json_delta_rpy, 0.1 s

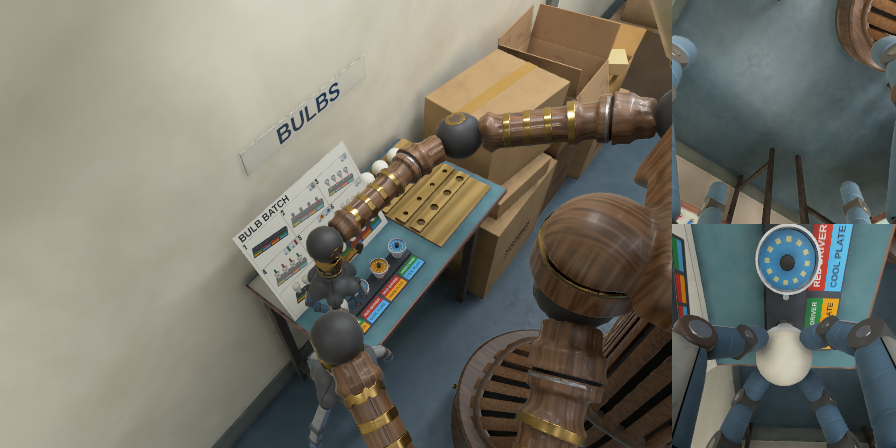R 552 349 93, 1 0 -100, -74 67 0, 47, tips 0 -33 178, 34 0 178, 0 34 178, -33 0 178. L 318 538 261, 0 0 -100, 0 -100 0, 195, tips 0 110 179, 110 0 179, 0 -110 179, -110 0 179. Base. Camera 52 723 1219, 48 -40 -78, -74 -66 -11

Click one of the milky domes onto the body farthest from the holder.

{"right": {"grip": 0.26, "index": {"index_x": 1.2, "index_y": -0.1, "index_z": 0.5}, "ring": {"ring_x": -1.1, "ring_y": 0.0, "ring_z": 0.5}}}
